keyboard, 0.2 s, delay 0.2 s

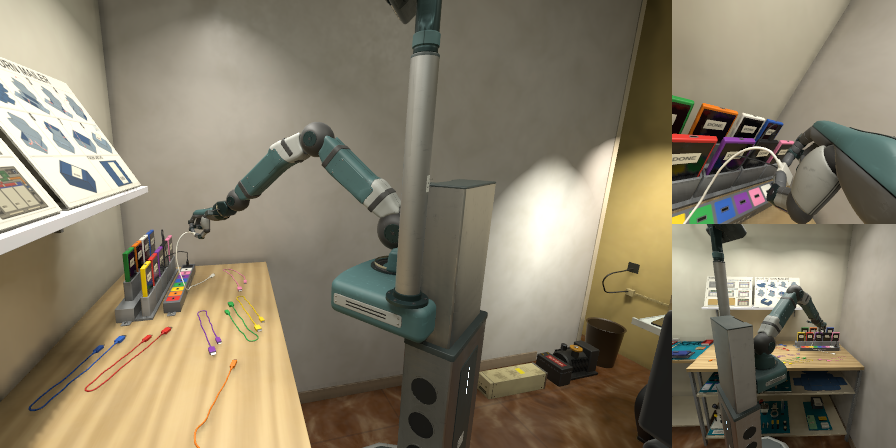R -501 298 1150, -41 91 3, -75 -36 56, 3, tips 19 34 106, 18 59 107, 6 45 63. Base. Camera 501, 1 20 98, 100 -3 0

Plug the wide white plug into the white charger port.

> a12 f21 w10 k7 e5 j8 x3
